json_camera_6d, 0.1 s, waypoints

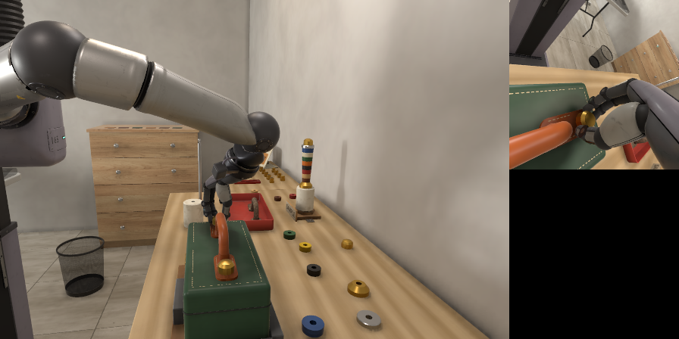R -72 97 615, -1 98 21, -70 -16 69, 16, tips 12 25 104, 20 54 105, 5 53 105, -8 36 47. Base. Camera 1168, 2 -98 -21
{"arm": {"position": [-0.072, 0.097, 0.615], "rotation": [-0.712, 0.139, -0.688, -0.702, -0.159, 0.694], "gripper": 0.016, "thumb": [0.012, 0.025, 0.104], "index": [0.020, 0.054, 0.105], "middle": [0.005, 0.053, 0.105], "ring": [-0.008, 0.036, 0.047]}, "base": [0.000, 0.000, 0.000]}

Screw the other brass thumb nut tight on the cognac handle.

{"arm": {"position": [-0.072, 0.096, 0.615], "rotation": [-0.997, -0.037, 0.075, 0.081, -0.213, 0.974], "gripper": 0.002, "thumb": [0.014, 0.046, 0.097], "index": [0.018, 0.045, 0.102], "middle": [0.005, 0.044, 0.101], "ring": [-0.008, 0.035, 0.048]}, "base": [0.000, 0.000, 0.000]}
